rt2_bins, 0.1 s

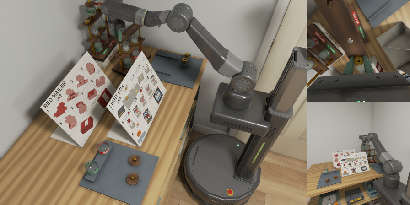R 775 -65 272, 0 0 -100, -84 54 0, 26. Base. Camera 162 1042 1165, 22 -61 -76, -94 -34 0

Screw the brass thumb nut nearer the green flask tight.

0 128 128 128 128 128 86 216 128 128 128
